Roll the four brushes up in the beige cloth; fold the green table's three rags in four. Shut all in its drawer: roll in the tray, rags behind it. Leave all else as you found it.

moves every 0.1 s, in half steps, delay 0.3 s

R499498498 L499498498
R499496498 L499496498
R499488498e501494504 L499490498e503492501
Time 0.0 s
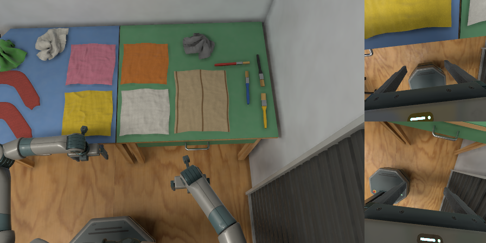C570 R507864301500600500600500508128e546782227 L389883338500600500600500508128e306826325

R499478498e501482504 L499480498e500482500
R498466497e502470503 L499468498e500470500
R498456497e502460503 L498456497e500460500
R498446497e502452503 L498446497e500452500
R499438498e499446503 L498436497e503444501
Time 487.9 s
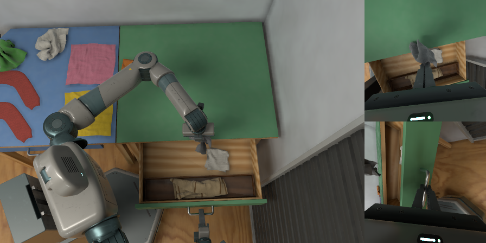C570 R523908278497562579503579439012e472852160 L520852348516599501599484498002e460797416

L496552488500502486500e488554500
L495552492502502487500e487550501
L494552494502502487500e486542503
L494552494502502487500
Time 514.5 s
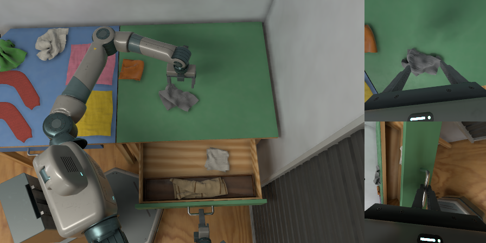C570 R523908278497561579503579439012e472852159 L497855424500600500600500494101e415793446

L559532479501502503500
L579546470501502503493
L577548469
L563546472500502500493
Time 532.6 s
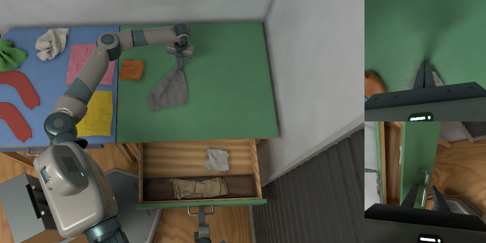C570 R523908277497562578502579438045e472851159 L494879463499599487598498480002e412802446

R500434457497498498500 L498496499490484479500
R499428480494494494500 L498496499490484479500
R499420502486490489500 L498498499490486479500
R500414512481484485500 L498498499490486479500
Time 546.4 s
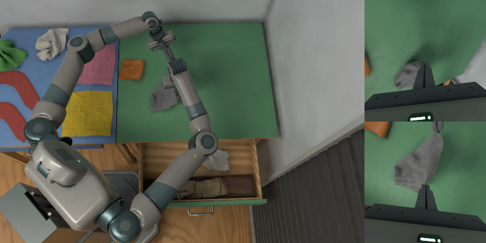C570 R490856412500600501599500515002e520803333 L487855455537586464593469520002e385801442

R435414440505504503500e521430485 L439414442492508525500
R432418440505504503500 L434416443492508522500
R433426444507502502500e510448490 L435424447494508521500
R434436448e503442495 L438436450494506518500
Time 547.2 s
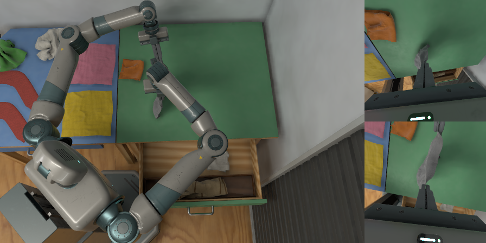C570 R470832396500600507599499512002e526780328 L468830439513588455599492514002e379786443

R450466468 L452468467498502507500
R452472470 L453472471498502507500
R454478473501500502500 L454476473
R458484478 L458482478
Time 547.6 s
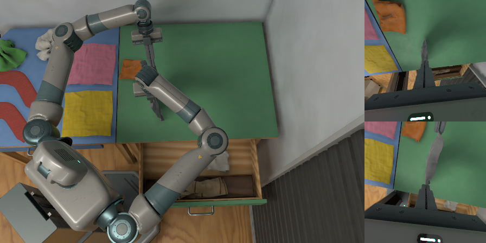C570 R463826391499600509599500512002e524775329 L461825434508589454599497512002e374784444

R470490483 L472490485
L484494490
hold
R500498497
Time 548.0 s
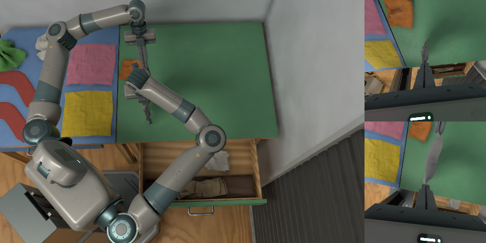C570 R455823387499599510599500512002e522773331 L453822430506588454599499512002e368783444

hold
R500498497502500499500
hold
hold
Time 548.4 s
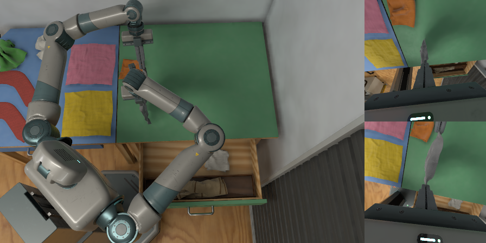C570 R454823386498600510599500512002e522773331 L452821430506588453599499511002e368783444

hold
hold
hold
hold
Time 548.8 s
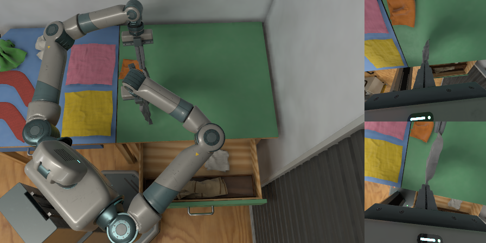C570 R454823386499599510599500512002e522773331 L452821430506588453599499511002e368783444

hold
hold
hold
hold
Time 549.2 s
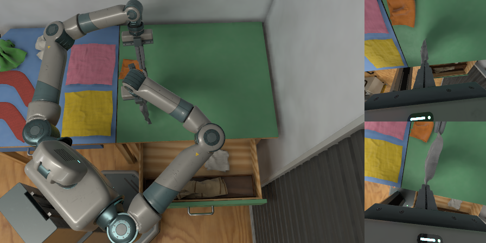C570 R454823386499599510599500512002e522773331 L452821430506588453599499511002e368783444

hold
hold
hold
hold
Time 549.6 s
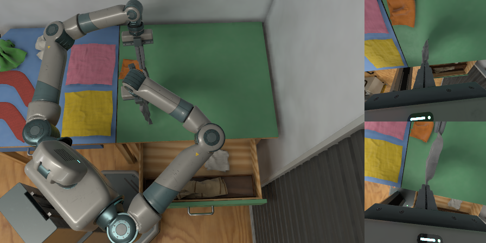C570 R454823386499599510599500512002e522773331 L452821430506588453599499511002e368783444

hold
hold
hold
hold
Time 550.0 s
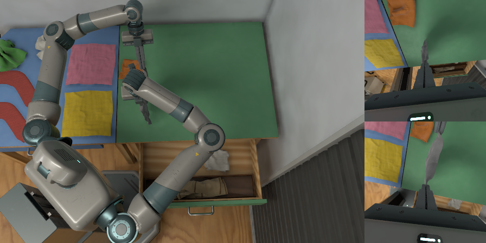C570 R454823386499599510599500512002e522773331 L452821430506588453599499511002e368783444

hold
hold
hold
hold
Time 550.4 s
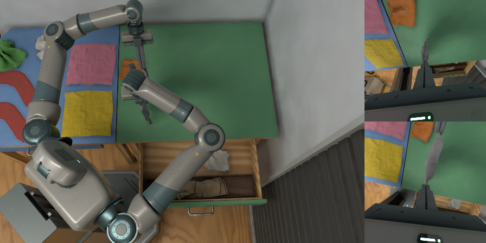C570 R454823386499599510599500512002e522773331 L452821430506588453599499511002e368783444

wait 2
R530496496500502500500 L528498500504502502500
R558496498497504500500 L554496502507504502500
R582496499496506501500 L576496504510504502500e586480491
R588496500494506499500 L583496504511504501500
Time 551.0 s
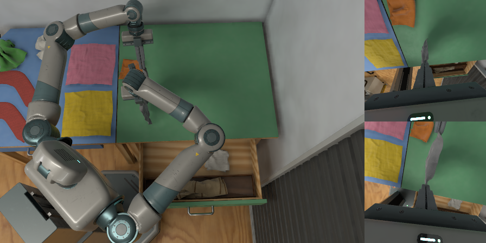C570 R456822386499599510599500511002e522773330 L454821430506588454599500511002e368783444

R582496499 L576496504508504501500
R574496501 L571498504507502499500
R571498501 L568498504
R572498503 L571500504503500500500
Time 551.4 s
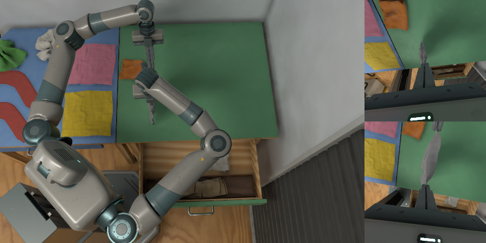C570 R469822387499600507600501508002e529774324 L466821431503591458600500509002e382780443

R574500501 L572500503
R572502503 L574502501
R567504502 L568502501
R559504503 L561504502
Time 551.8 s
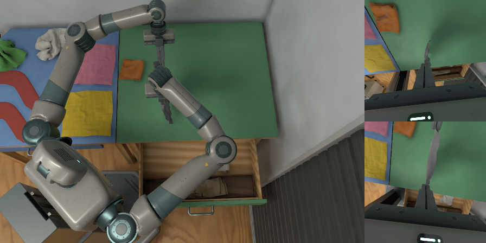C570 R481822388499600507600500508002e533775319 L478821432503591459600500508002e395779440

R547504500 L545504501
R534506500 L531506500502500499500
R514510499500500497500 L514510499
R500516497 L500516497502500496500
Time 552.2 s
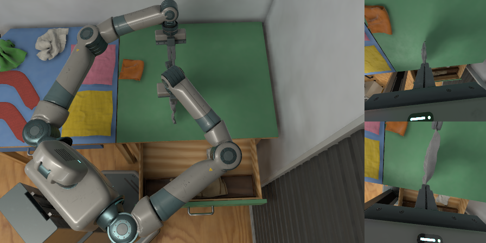C570 R491823388499600507600500508002e537776315 L488822433503591459600501508002e406778435

R487522497501500494500 L489522496501500494500
R482530497501500492500 L479528497501500492500
R476534496500500490500 L475534495500500490500
R471538496500500490500 L471536496500500490500e451530520
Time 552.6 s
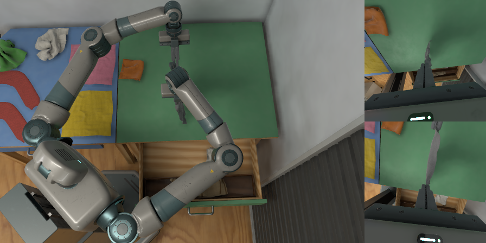C570 R492826388501600507600498508002e537778314 L490826433505591460600498508002e406780435

R465540495501500489500e485514523 L466540494501500489500e440532518
R458542493501500489500e480512527 L458540493501500489500e432530525
R450542492503500487500 L448542494500500487500
R440546493501500489500 L438546491500500487500
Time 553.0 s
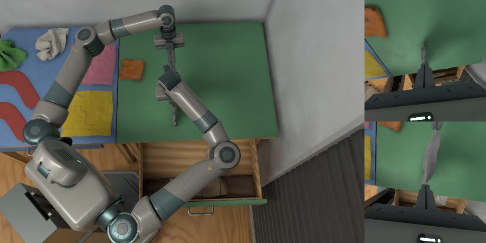C570 R488832388507600507599493508002e535780317 L486831433510591460599493508002e397785439

R434546492501500489500 L434546492500500487500
R432544494501500489500 L434544492501500489500
R434542492 L434542492501500492500
R436540491502500493500 L436540491501500494500
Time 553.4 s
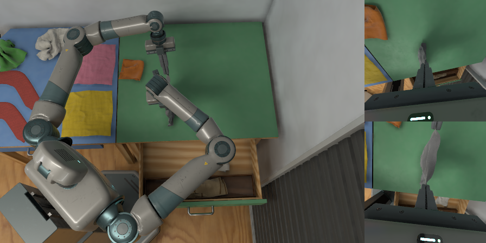C570 R479840388513599508599486508002e530782323 L476839432517590461599486508002e382791443

R437540490501500494500 L437538490501500494500
R438538491e461504538 L438536491
R441532492500500497500e463484533 L440532493
R444526492e461480532 L442526493499502498500
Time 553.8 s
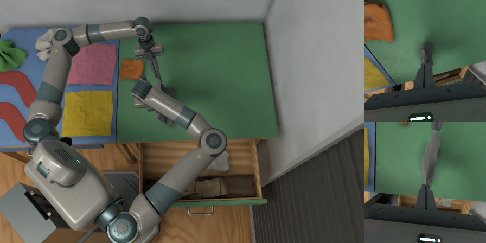C570 R468847387518598509598481508002e524785330 L466846431521590461598481508002e368796444

R448522491e466496528 L448522494
R452518493 L452518493
R456514494500500503500 L455514493500500503500
R459514495 L458514493501500504500
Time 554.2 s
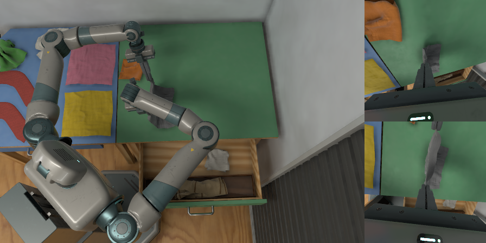C570 R459852386520598509598479508002e518783336 L456852430522589461598479508002e357799444

R461512493499500506500 L461510493499500506500
R464510494501500507500 L464508494501500507500
R466506494499500508500 L466506494499500508500
R471504496499500508500 L472504495499500508500
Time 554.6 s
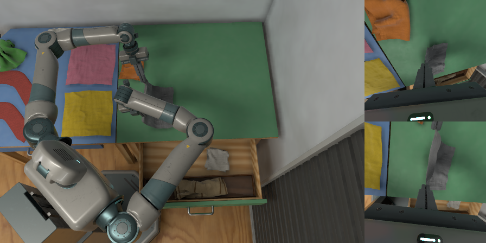C570 R451855385518598508598481508002e514785339 L448854430520590461598482508002e351799443

R479502497 L481502495
R489500496
R496498495501500502500
L499498498501500502500
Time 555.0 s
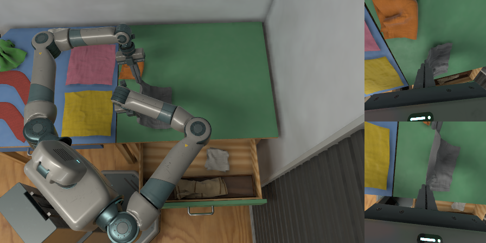C570 R447856385514599508599485508002e512787340 L444855429517590460599485508002e348799443

hold
L500496497
hold
R507500499 L507498496
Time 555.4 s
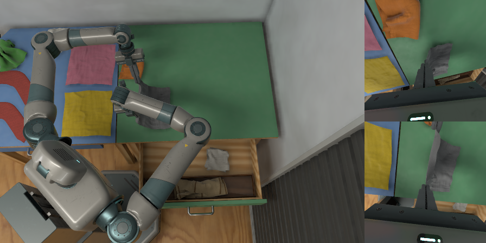C570 R446856385513599508599486508002e512788340 L443856429516590460599486508002e348799443

R521504501498500504500 L520502499501500504500
R535508502499500508500 L534506500499500508500
R544510503500500510500 L543510501500500510500
R548510502500500510500 L547512500500500510500
R545512501500500510500 L547512500500500510500
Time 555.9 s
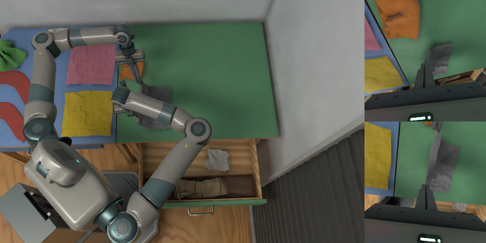C570 R449857385512599507599488508002e515789338 L446856429514591460599488508002e352799443

R543514501500500510500 L545512501500500510500
R544516500499500511500 L545514501500500510500
R547516500499500511500 L548516502502500512500e578498497
R547518500500502513500 L550518500503500513500
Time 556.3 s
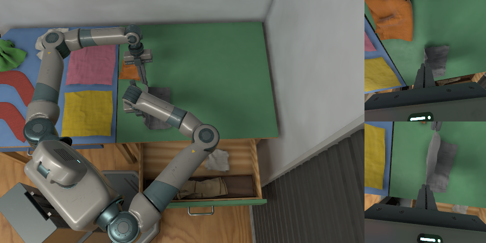C570 R456859386506600508599493508002e522792332 L453858430509591460599493508002e363800444

R545520501500502513500 L550520500506500513500
R544520500499500511500 L547520500506500513500
R540522501499500511500 L543522501506500511500
R537524501498500510500 L540524501505500509500
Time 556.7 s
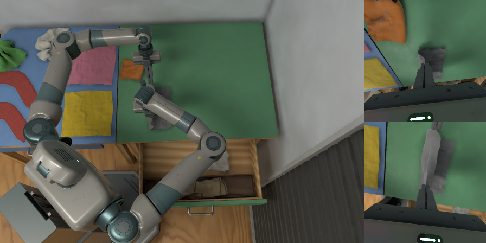C570 R464863386498600507600501508002e528796325 L462862431502592461600501508002e376800443

R535526502498500507500 L538526502504500507500
R535526502498500507500 L537528501504500507500
R531528500497500505500 L534528500504500507500
R528530500495500504500 L530528499505500506500
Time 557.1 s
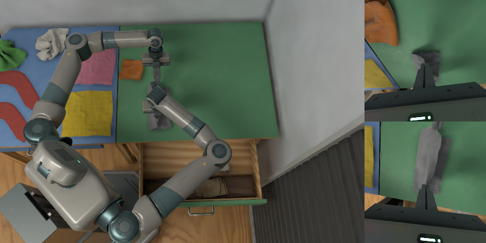C570 R471867387493600506599507508002e532800320 L469866431497593463599507508002e387801441

R523530499495500504500 L527528498505500503500
R520530499496500501500 L523528499
R517528499496500501500 L520528499506500501500
R514528499 L517528499
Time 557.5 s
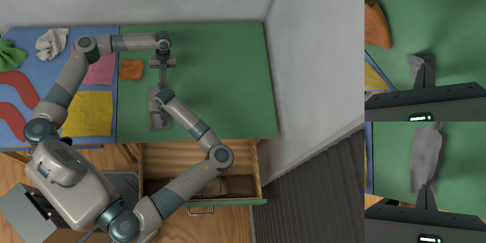C570 R476872388490599503599510508002e534804318 L474871432493593465599510508002e395802439

R513528500497500500500 L514528499506502501500
R510530500497498500500e494510505 L512530498
R507524499497498500500 L509524498
L504514499503500500500
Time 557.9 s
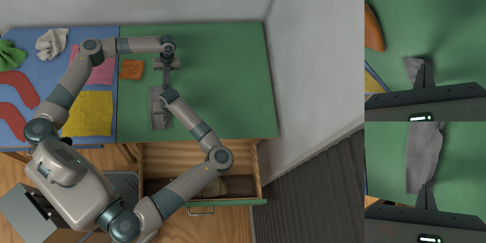C570 R478876388489599501599511508002e534807317 L477875432493594467599511508002e398805437

hold
L500498497
hold
hold
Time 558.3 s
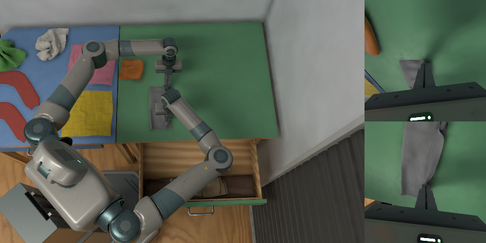C570 R479880388489599499599511508002e533807318 L478879432493594468599510508002e400806437

hold
hold
R499498498 L497496497
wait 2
L499498498
hold
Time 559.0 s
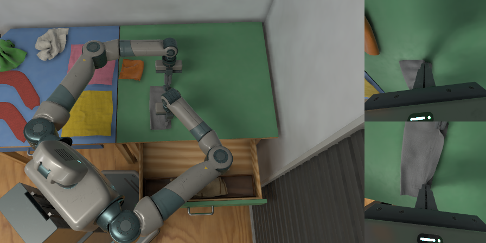C570 R479880388489599499599511508002e533807318 L478879432493595468599510508002e400806437

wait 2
R503498497500500497510 L503496497500500500510
R506498498501500494514 L506496498500500500514
R509498498501500492500 L509496498
R510498500500500490512 L509496498500500500510
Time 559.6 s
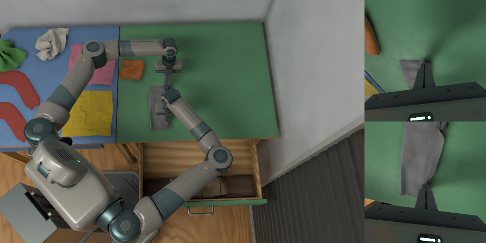C570 R479880388490599499599510508005e533807318 L478879432493595468599510508010e400806437

R513498500501500489500 L512496498
R516498500501500489512 L513496500500500500510
R516498500502500490500 L513496500
R514498499501500492500 L512494498
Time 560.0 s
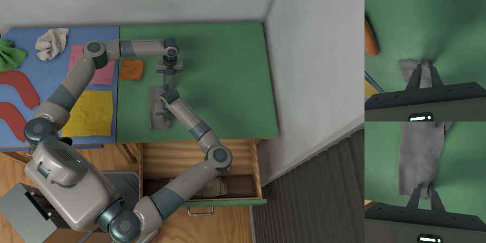C570 R481880388495600499600505508028e532806319 L480879432493594468599511508026e402806436

L510488500
L506482501502500499503
L502474506
L499466508
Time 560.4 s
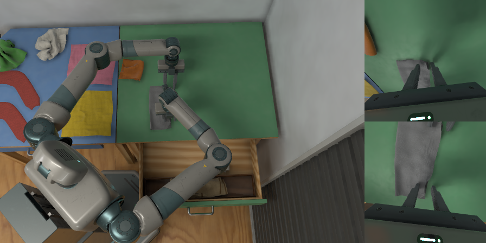C570 R483880389500600500600500508040e532804319 L482879432492594468599511508036e404806435

L499456511e511474501
L499452511
L499462508
hold
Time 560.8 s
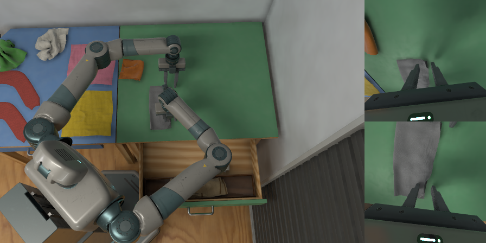C570 R483880389500600500600500508040e532804319 L482874434493595468599510508039e404803436

hold
hold
hold
R497502500
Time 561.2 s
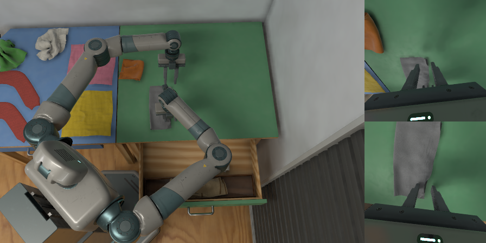C570 R483880388500600500600500508040e532805319 L482869435493595468599510508039e404800436

R496506498
R497506497
R504502492
R510500487
R517498480
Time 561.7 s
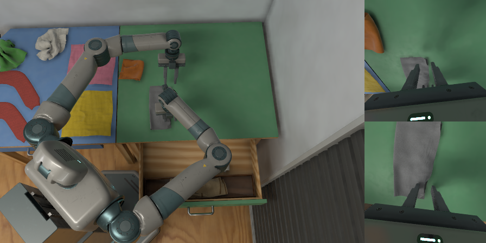C570 R483881389500600500600500508040e532805320 L482869435493595468599510508039e404800436

R524498475
R527498473
R527498470
R527498470
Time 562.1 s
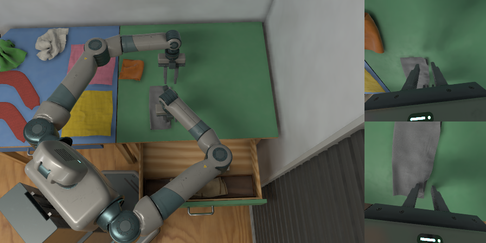C570 R485881387500600500600500508040e534805317 L482869435493595468599510508039e404800436

R524498472
R522496477
R519484482
R516466484 L499498498
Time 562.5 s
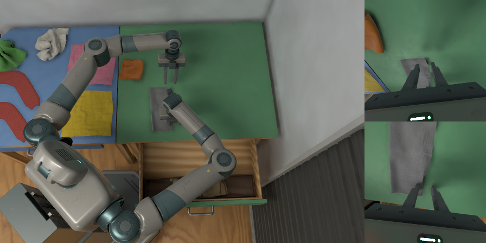C570 R489881382500600500600500508040e537805312 L483869435493595468599510508039e404800436

R513442487
R508430488e512456490
R504442492
hold
